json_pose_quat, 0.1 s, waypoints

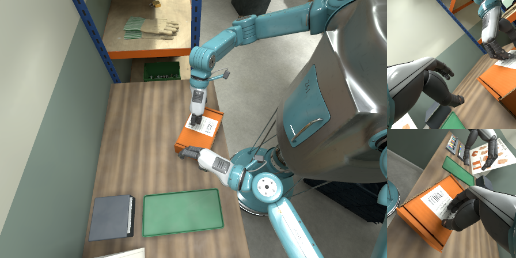R 461 -18 92, -1 -13 -99, 12 98 -13, 29, tips 15 24 124, 21 68 125, 4 68 125. L 459 187 151, 55 -19 -81, -76 27 -59, 60, tips 15 -10 124, 21 -84 125, 4 -84 125. Base. Camera 449 376 684, 4 -49 -87, -99 -12 2
{"right": {"position": [0.461, -0.018, 0.092], "rotation": [0.001, -0.059, -0.996, 0.066], "gripper": 0.029, "thumb": [0.015, 0.024, 0.124], "index": [0.021, 0.068, 0.125], "middle": [0.004, 0.068, 0.125]}, "left": {"position": [0.459, 0.187, 0.151], "rotation": [0.179, -0.550, 0.776, -0.250], "gripper": 0.060, "thumb": [0.015, -0.010, 0.124], "index": [0.021, -0.084, 0.125], "middle": [0.004, -0.084, 0.125]}, "base": [0.000, 0.000, 0.000]}

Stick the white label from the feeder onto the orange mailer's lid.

{"right": {"position": [0.425, -0.010, 0.107], "rotation": [0.002, -0.059, -0.996, 0.070], "gripper": 0.031, "thumb": [0.015, 0.024, 0.125], "index": [0.022, 0.070, 0.125], "middle": [0.004, 0.070, 0.126]}, "left": {"rotation": [0.179, -0.550, 0.777, -0.250], "middle": [0.004, -0.085, 0.125]}}
